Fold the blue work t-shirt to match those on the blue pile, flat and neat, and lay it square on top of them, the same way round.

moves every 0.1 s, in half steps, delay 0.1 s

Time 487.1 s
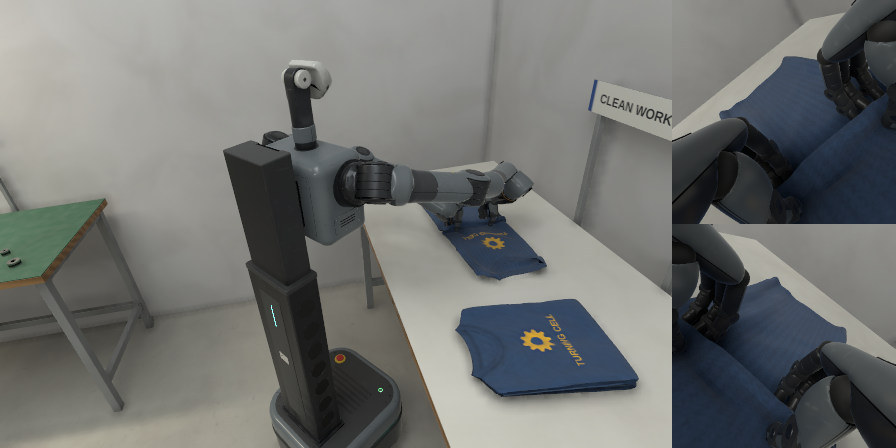C530 R629706586492600501473497596018t516529624i525564624m506562624r487557622e584629506 L596706583508600503499503400012t516470624i525441625m506442625r487443621e509632582

R501504493t500505500m500496500r501494499 L503502491t500494500i499508499m500507499r501506500
R501502496t500505500i500496500m500495500r501494500 Lt500493500i499509499m500507499r501506500
Rt500506500i500496500m500495500 Lt501497499i499509498m500508499
Rt500506499i500496500m500495500 L500502497t502488497m500505498
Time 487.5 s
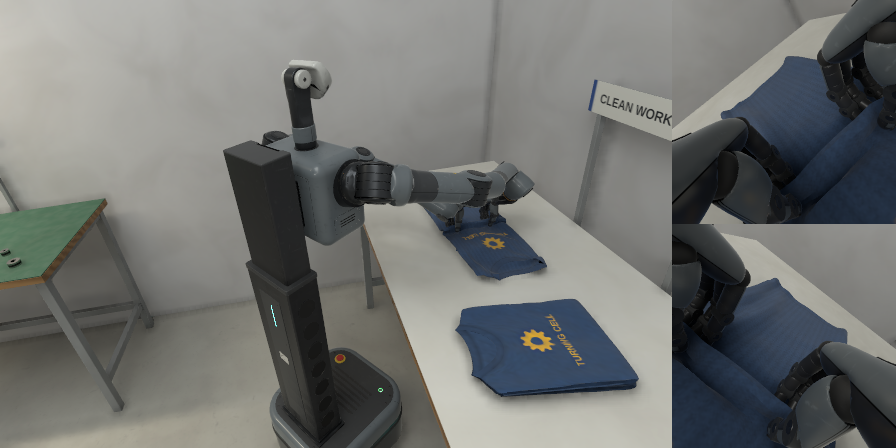C530 R629706585491600500473497596010t517533624i525560625m506558625r487550622e584629504 L597706582508600503499503400007t516469625i524446626m506446626r487450622e509632581

R501502499t500507499i500495500m500495500 Lt502480494i499512496m500507496
Rt500503499i500495500m500494500r500498499 Lt503473491i499514494m500508495
Ri499494499m500494499
Ri499493499m500499499
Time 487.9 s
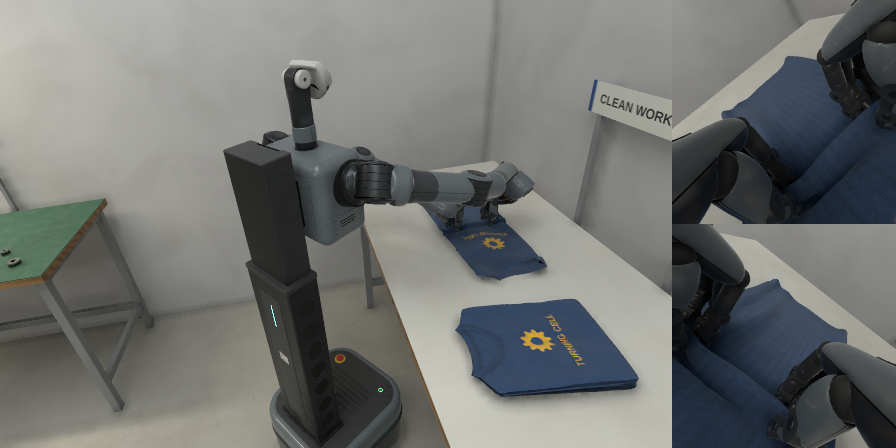C530 R629705585491600501473497596006t517533625i524557625m506554626r487549621e584629504 L597706581508600503499503400004t515468624i524448625m506447626r487452621e509632581

Ri499494500
Ri499494499
Rt500506499i500496499m500498500 L500502500
Rt501513497i500494498m500496499
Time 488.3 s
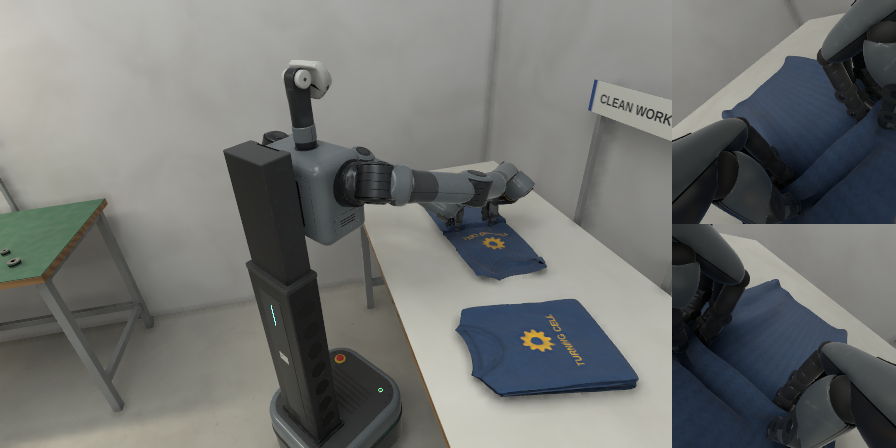C530 R629705585491600500473497596005t516532625i524553625m506554625r487548621e584629504 L596706581508600503499503400004t516468624i524447625m506447626r487452621e509632581

Rt502520494i499491496m500494498
Rt503524492i499487495m500493497
R501496499 L501496499
R501490496 L500488497
R503486491t503524492 L500486494
R503486491 L501484493
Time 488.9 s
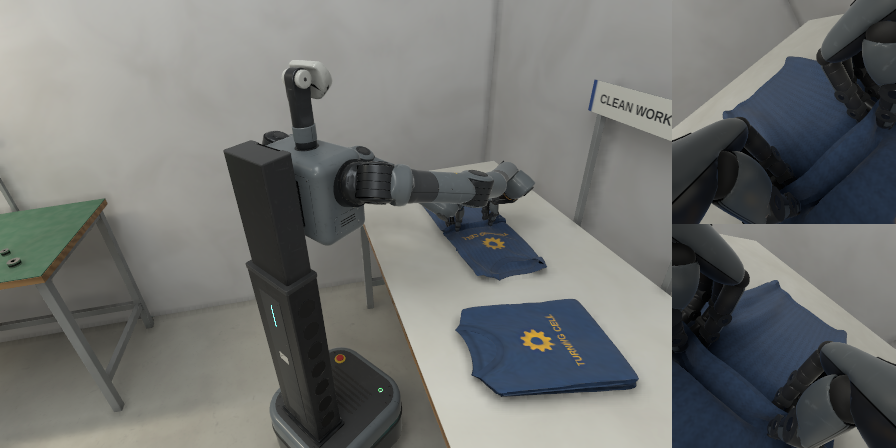C530 R629704585491600500473497596003t516534625i524553625m506553625r487549621e585628503 L597705581508600503499503400004t515468624i524447625m506447626r487452621e509631582

R501484493m500493497 L501482493
R500482494i499486495 L501484493
R501484496 L500484494e506482503
R501484496 L500484494e509478503
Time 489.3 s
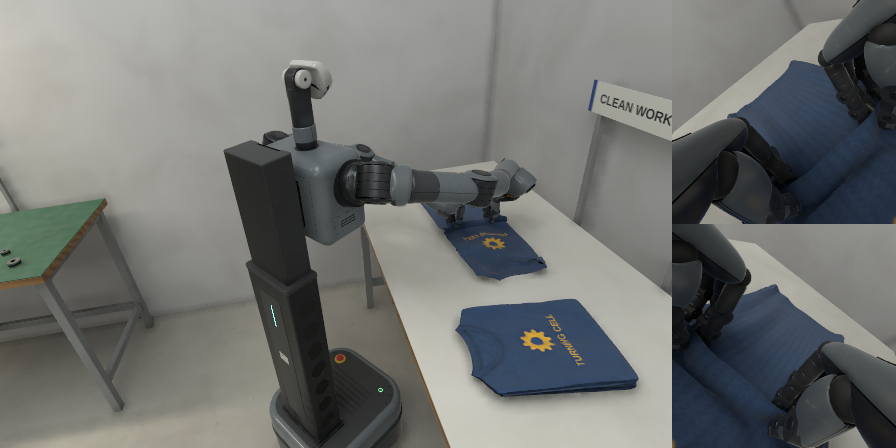C530 R630701583492600500473497596002t516534625i524553626m506553625r487549621e586626499 L597701580508600503499503400004t515468624i524447625m506447626r487452621e510630582

R500484494m500492497 L500484494e506480503
R501484493t503525491 L500484494e508484500
R501484493 L500484494
R500486494i499487495 L498486496
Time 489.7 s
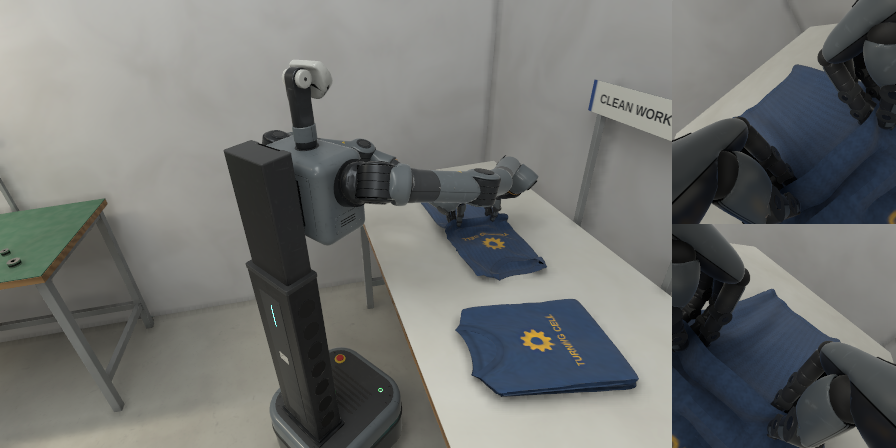C530 R630698582492600500473497596002t516534625i524552625m506553626r487549621e587624497 L597698578508600503499503400004t515468624i524447625m506447626r487452621e511625583

R500490497 L500490497
hold
L500500500
hold
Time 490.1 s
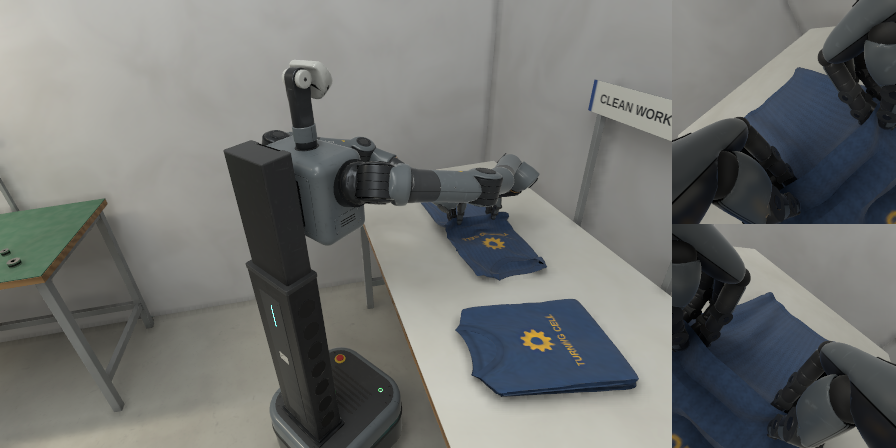C530 R630695581491600500473497596002t516534625i524552625m506553626r487549621e588623495 L597696578508600503499503400004t515468624i524447625m506447626r487452621e511624583

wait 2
R500492497 L500492497
R501484493 L501484493
R503478491m500492496 L501476490
R501474490 L500474489
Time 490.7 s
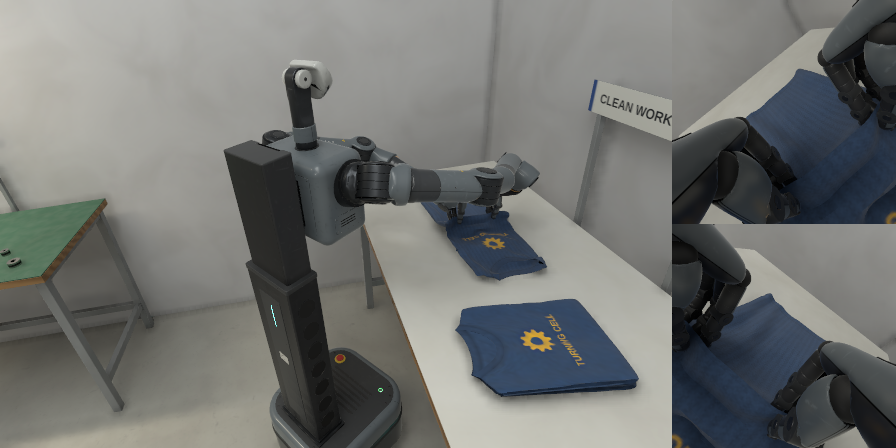C530 R630694580491600500473497596002t516534625i524552625m506553626r487549621e588623494 L597694577508600503499503400004t515468624i524447625m506447626r487452621e511624583

R501472487 L500472489
R502470486 L501470487e510472495
R502468486 L501468487e508462497
R502466486 L501466487e510470495
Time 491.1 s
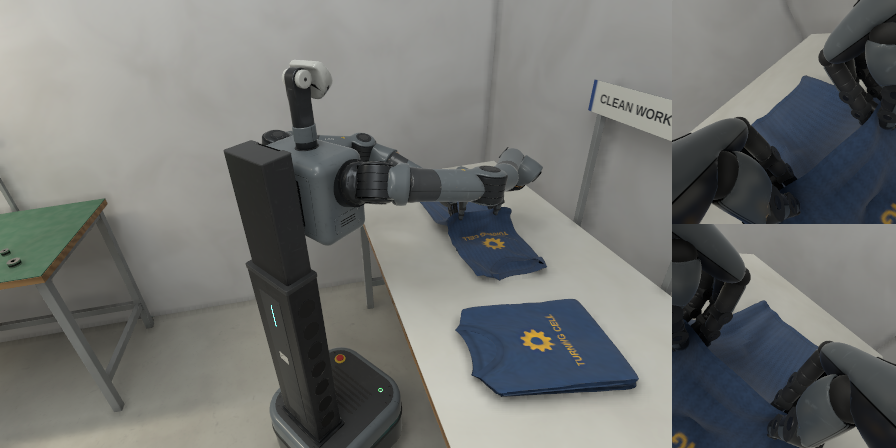C530 R630688578492600500473497596002t516534625i524552625m506553626r487548621e589620490 L598688574508600503499503400004t515468624i524447625m506447626r487452621e512619583

R501466487e504478484 L500466486
R501466487 L500466486
R502466489 L501468487e507476493
R504470487 L501470487e505470491
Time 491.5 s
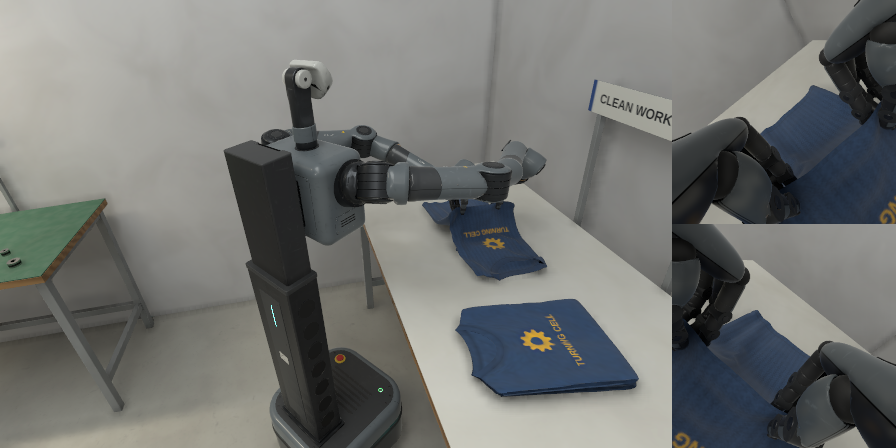C530 R631680575492600501473497596002t516534625i524552625m506553626r487548621e590615486 L598680571508600503499503400004t515468624i524447625m506447626r487452621e513614583

R502472489 L502470489e505474491
R502472489 L501472490
R500478492 L498478490
R501480493 L500480494
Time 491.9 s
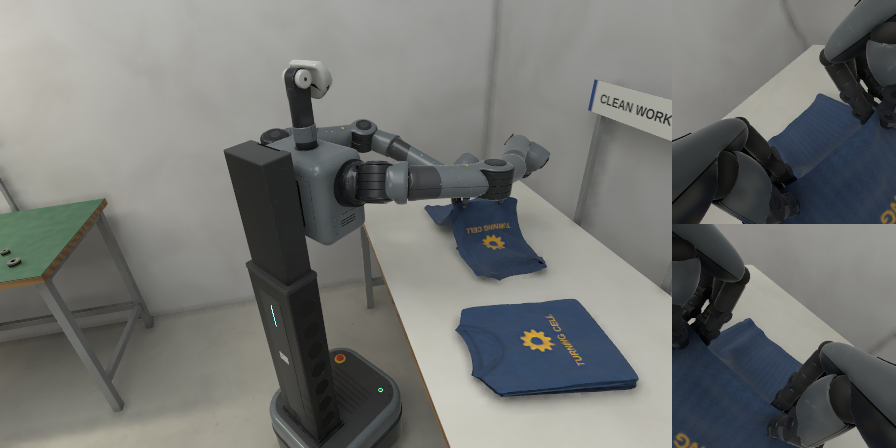C530 R631674572492600500473497596002t516534625i524552625m506553626r487548621e590612483 L598674569508600503499503400004t515468624i524447625m506447626r487452621e514608581

L500490497
R499496499
L500498500
hold
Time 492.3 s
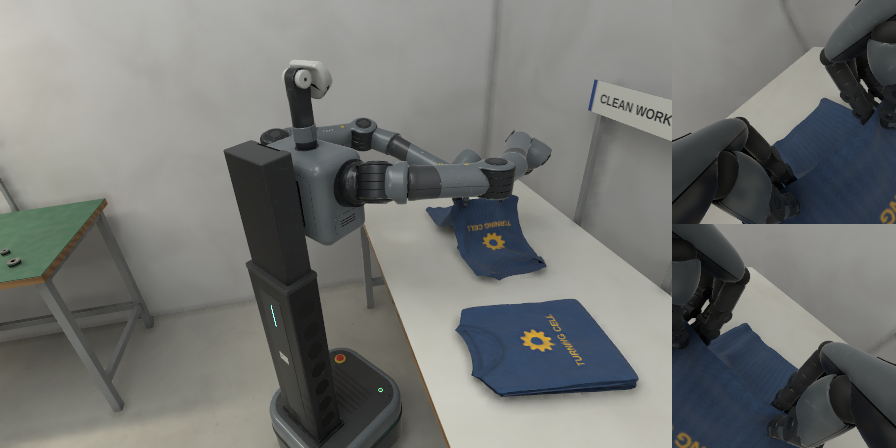C530 R631672571492600501473497596002t516534625i524552625m506553626r487548621e590611481 L598672568508600503499503400004t515468624i524447625m506447626r487452621e514607581

hold
L499500499
hold
L499500499
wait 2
R500496500 L499498499
R500490500 L499492499
R500482500e502480504 L500482500e500482497
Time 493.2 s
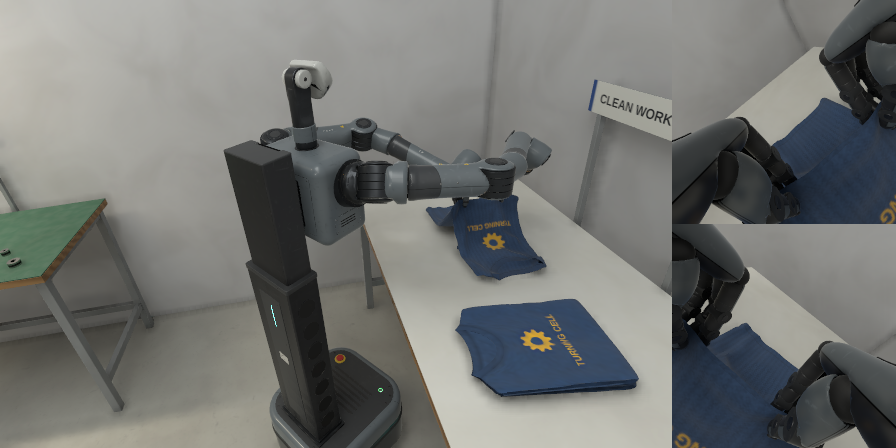C530 R631671571491600500473497596002t516534625i524552625m506553626r487548621e590611481 L598672567508600503499503400004t515468624i524447625m506447626r487452621e514607581

R500474500e500468506 L499472501e500470497
R500466500e502464504 L497466500e501464499
R499462499e500460503 L497462500e501460499
R500452500e500452503 L499452499e501452499
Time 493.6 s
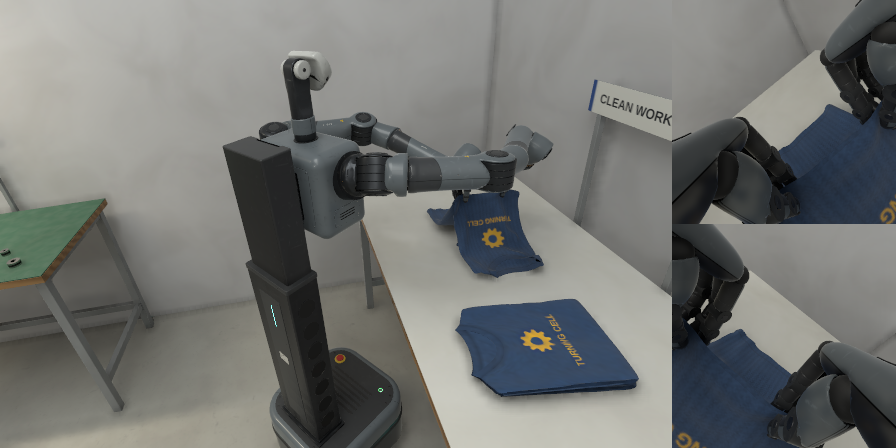C530 R631666571491600500473497596002t516534625i524552625m506553626r487548621e590605482 L598666568508600503499503400004t515468624i524447625m506447626r487452621e514602581

R500444500e501450501 L500444500e500448500
R499440499e500450500 L497440500e499448501
R499446499e500452500 L497446500e500452500
R500452500e500456503 L499452501e501456499
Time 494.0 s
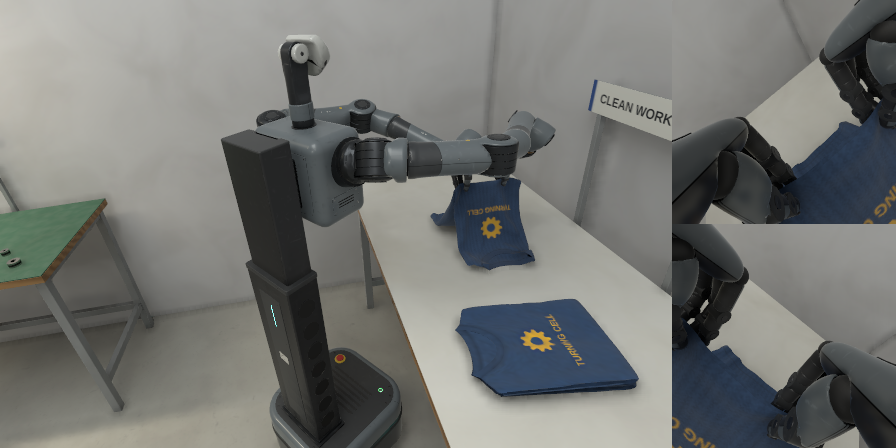C530 R631654571491600500473497596002t516534625i524552625m506553626r487548621e590594481 L598654567508600503499503400004t515468624i524447625m506447626r487452621e514590581

R500456500e500456503 L500456500e501456499
R500456500e500456503 L500456500e501456499
R500456500e500456503 L499456499e501456499
R500456500e500456503 L497454500e501456499
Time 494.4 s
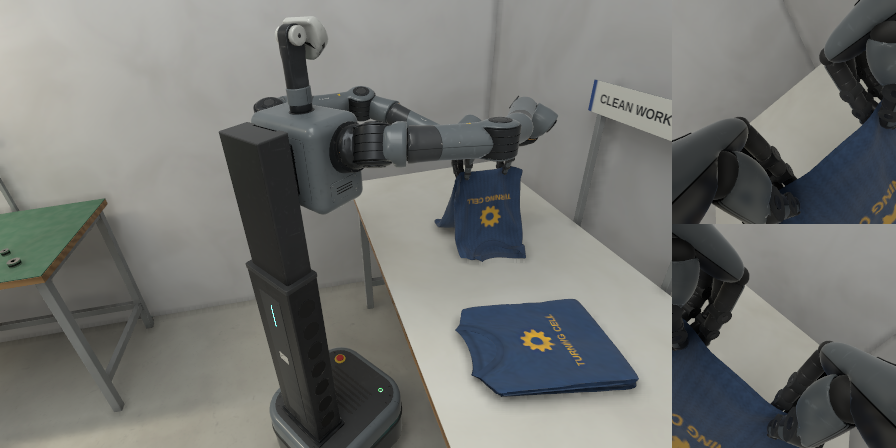C530 R631644571491600500473497596002t516534625i524552625m506553626r487548621e590584481 L598644568508600503499503400004t515468624i524447625m506447626r487452621e514581581

R499454501e500456503 L497454500e501456499
R499454501e500456503 L499456501e501456499
R500454500e500454503 L500456500e501454499
R500452500e501454501 L499452499e501454499
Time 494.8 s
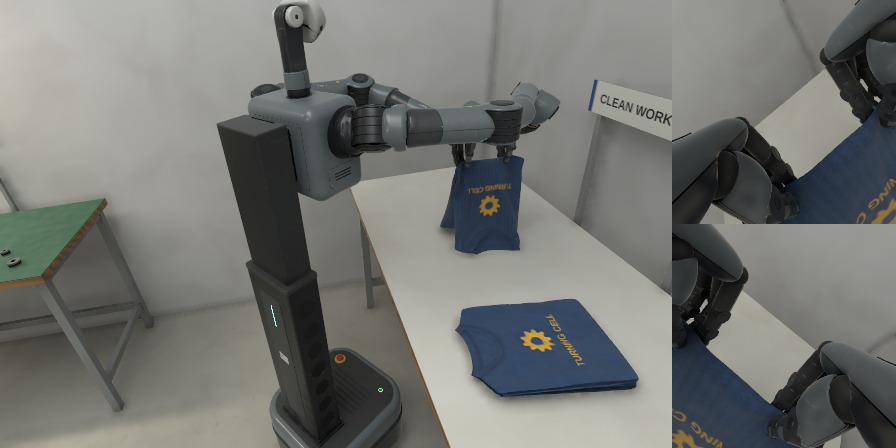C530 R631634571491600500473497596002t516534625i524552625m506553626r487548621e590575481 L598634568508600503499503400004t515468624i524447625m506447626r487452621e514571581

R499454499e500454500 L499452499e500456500
R499456499e501456501 L497454500e500456500
R500454500e500456503 L497454500e501456499
R500452500e500456503 L499454501e501454499
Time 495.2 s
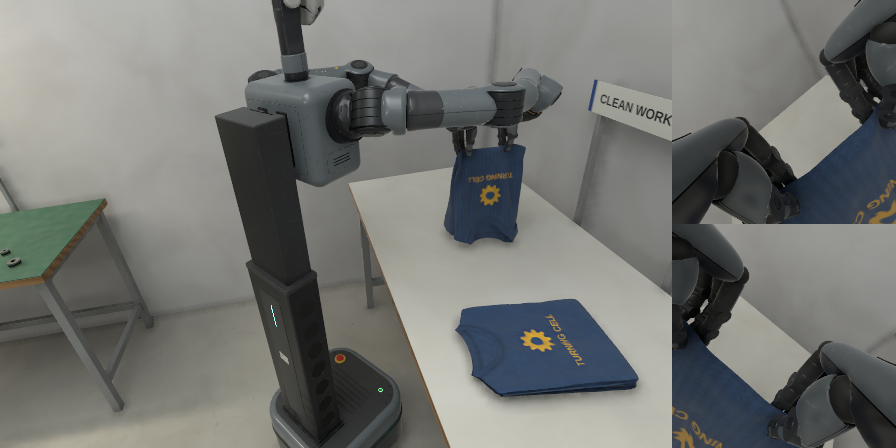C530 R631624571491600500473497596002t516534625i524552625m506553626r487548621e590564481 L598624567508600503499503400004t515468624i524447625m506447626r487452621e514561581

R500454500e500456503 L500456500e500456497
R499456499e500454503 L500454500e501456499
R499456499e500454503 L499456499e501456499
R500454500e500456503 L497454500e500454500
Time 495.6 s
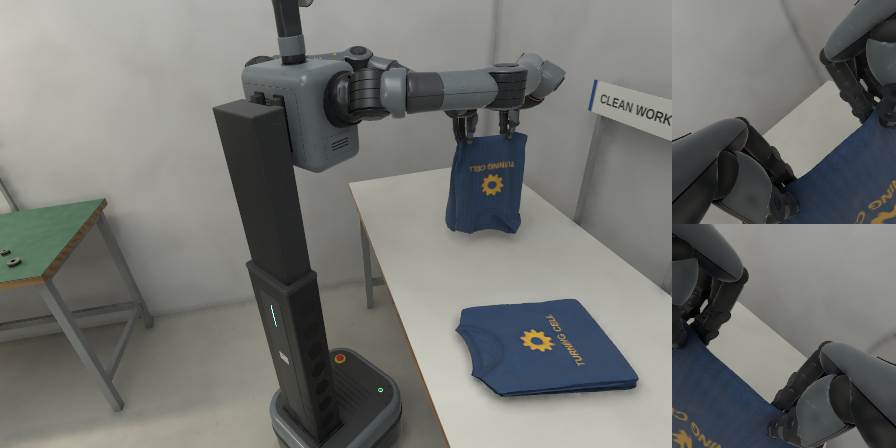C530 R632614571491600500473497596002t516534625i524552625m506553626r487548621e590554481 L598614567508600503499503400004t515468624i524447625m506447626r487452621e514551581

R500456500e500458503 L497456500e500456500
R499462501e500458503 L499462501e500458497
R499470501e500464503 L500472500e500466497
R499480499e500476500 L499480499e500478500
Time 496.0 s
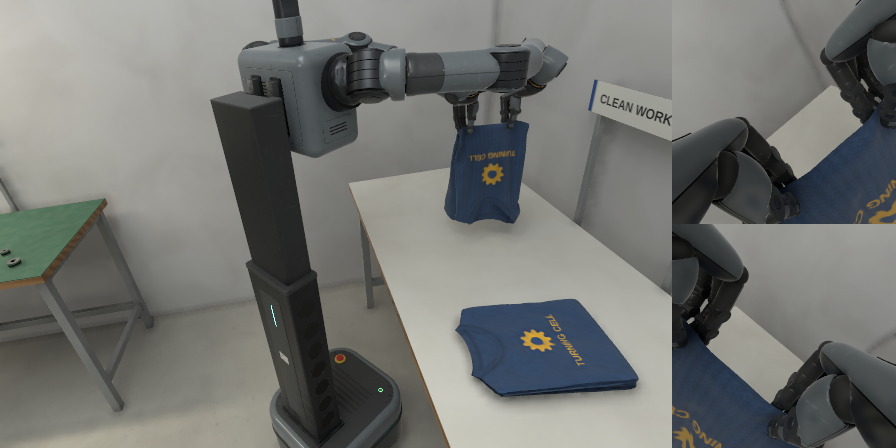C530 R632605571491600500473497596002t516534625i524552625m506553626r487548621e590545482 L598605567508600503499503400004t515468624i524447625m506447626r487452621e514541581

R499490499 L499488499e499486501
R500494500 Le499494501
hold
hold
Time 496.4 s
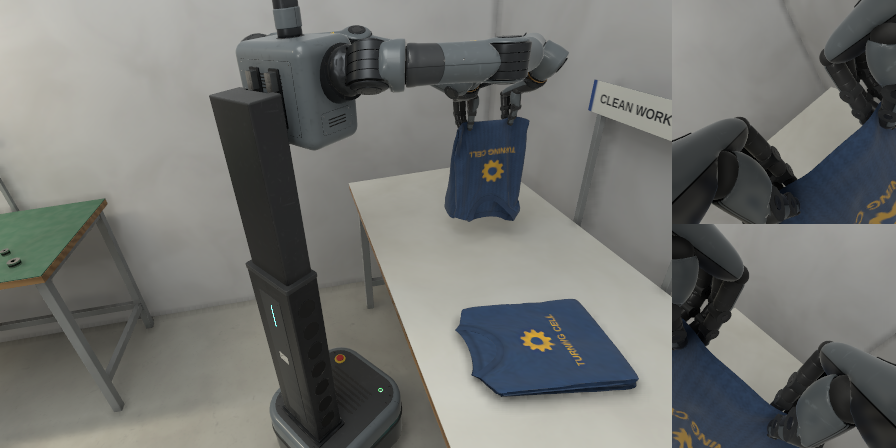C530 R631602571491600500473497596002t516534625i524552625m506553626r487548621e590541481 L598602567508600503499503400004t515468624i524447625m506447626r487452621e514538581

hold
hold
hold
hold
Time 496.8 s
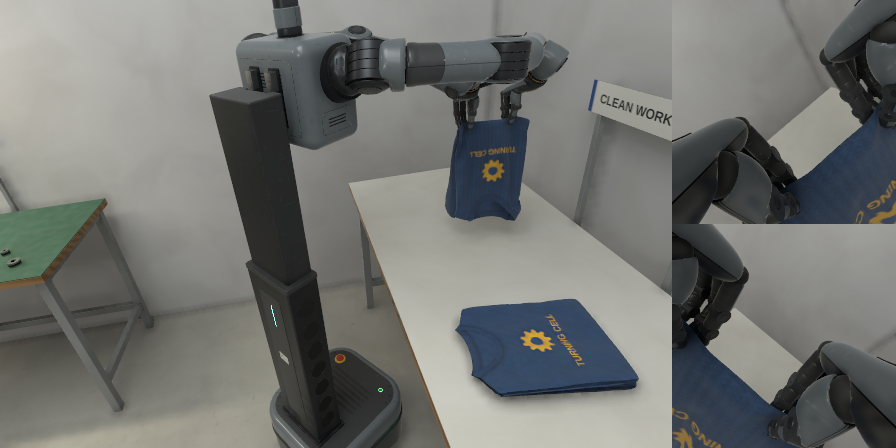C530 R631602571491600500473497596002t516534625i524552625m506553626r487548621e590541482 L598602567508600503499503400004t515468624i524447625m506447626r487452621e514538581

hold
hold
hold
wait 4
R492498500500506500500 L490500505500506500500
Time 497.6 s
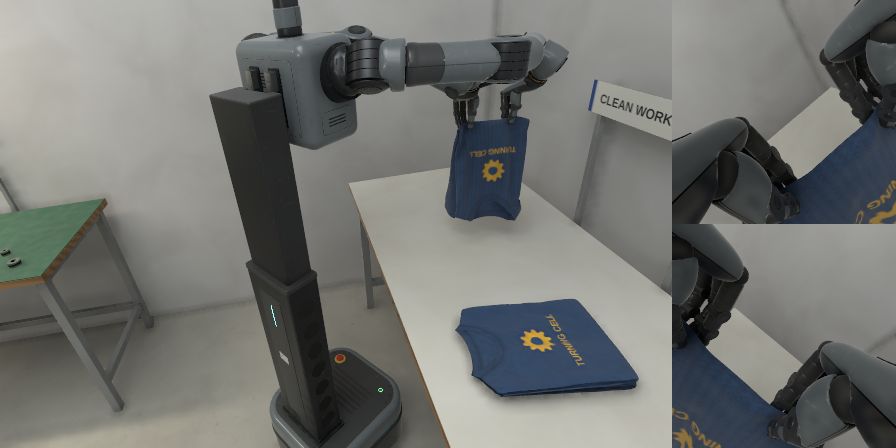C530 R631602571491600500473497596002t516534625i524552625m506553626r487548621e590541482 L598602567508600503499503400004t515468624i524447625m506447626r487452621e514538581

R483498500500514500500 L480500509500512500500
R476500499501514501500 L475498512500514500500
R472498501503510500500 L472498512500512500500
R470498499503510500500 L469498512500510500500
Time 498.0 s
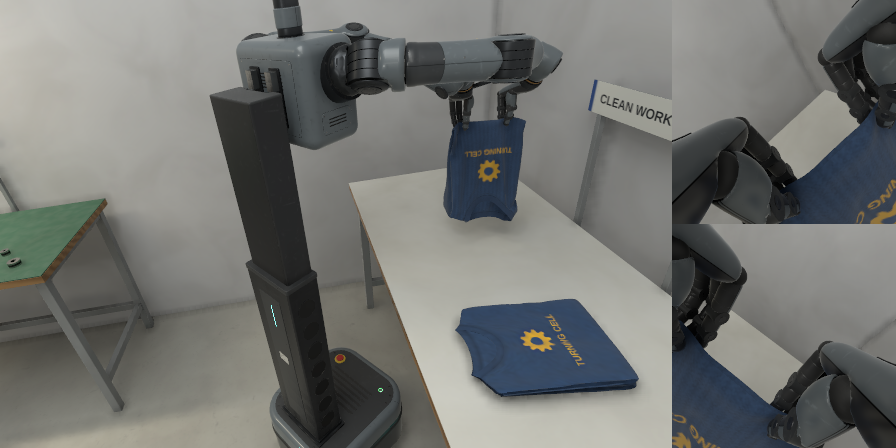C530 R628602571491600502481497598002t516534625i524552625m506553626r487548621e590540477 L595602569508600503491503400004t516467624i524447625m506447626r487452621e512536588

R470498499501512501500 L468498514501510501500t503476492
R469500498500512500500 L468498514501512501500
R467500500500512500500 L468500514500512500500
R465498500503514500500 L465500517500512500500
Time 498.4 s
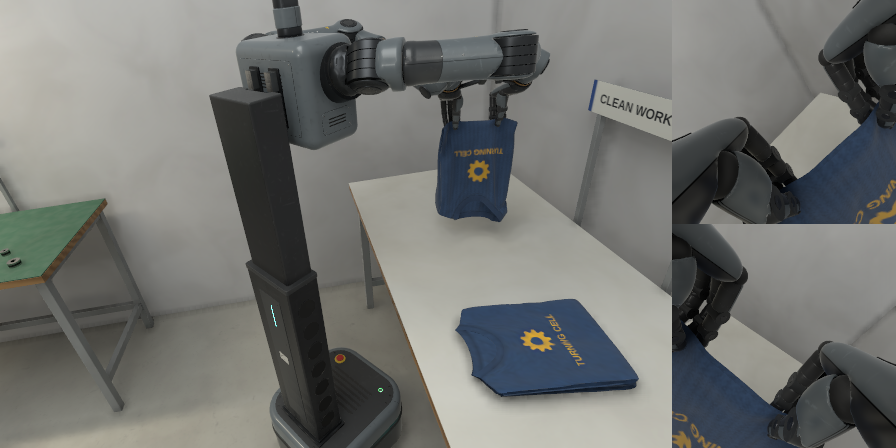C530 R621602571491600503490496599002t516534625i524552625m506553626r487548621e589538471 L588602572509600503482504402004t516467624i524447626m506447626r487452621e508534597

R462498503503514500500 L462498519501514501500e474480539
R460498501500514500500e494482480 L461498518501516501500
R459498500500514500500 L461498518501514501500
R459496500503514500500 L461500518501514499500
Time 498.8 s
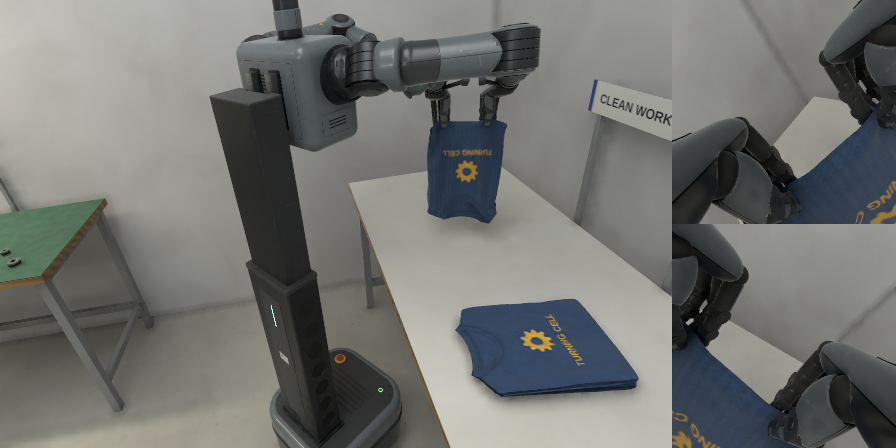C530 R613602572492600505501495600002t515534625i524552625m506553626r487548621e587535466 L580602576509600503471505404004t516467624i524447626m506447626r487452621e502530606

R456502500503516500500 L459502517501516499500
R455500501503516500500 L461498518501516501500
R455498501503516500500 L458498521501516501500
R453500500501516501500 L458498521501516499500
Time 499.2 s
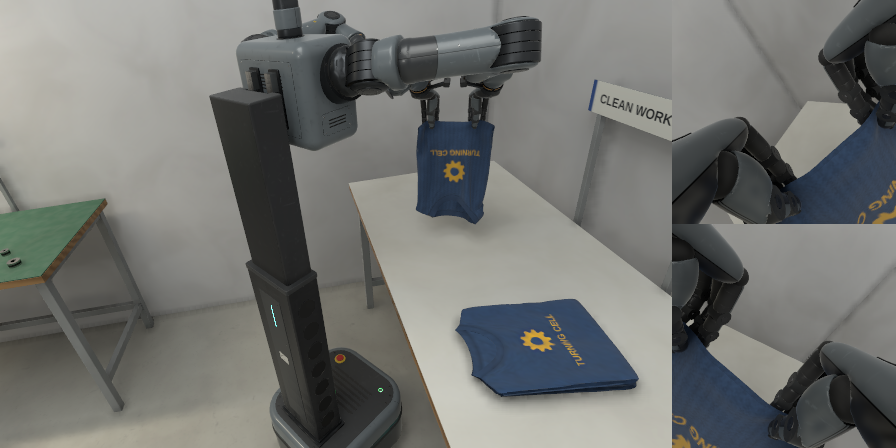C530 R603602572493599508512493599002t515534625i524552625m506553626r487548621e586532461 L571602580509600503460506408004t517467624i524447626m506447626r487452621e495528615

R453498500501516501500 L460500520501516499500
R452498501501516499500 L461500521503516500500
R452500501501518499500 L461500521503516500500
R453498503503516500500 L461500518500516500500e456484527
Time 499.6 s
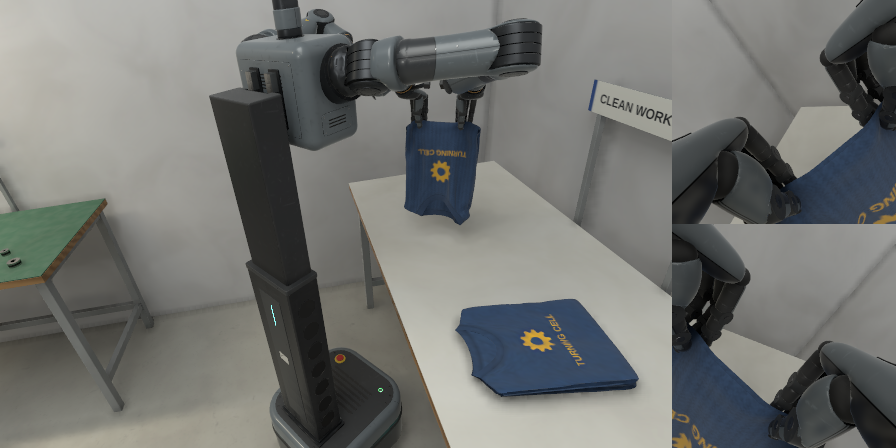C530 R593602573494599510524492597002t515534625i524552625m506553626r487548621e584533458 L563602585511599503449508414004t517467624i524447626m506447626r487452621e486526623

R453498503503516500500 L461500518500516500500
R455498501503516500500 L461498518501516499500
R455498501503516500500 L464498518501516499500
R455500501501516499500 L464500518501516499500
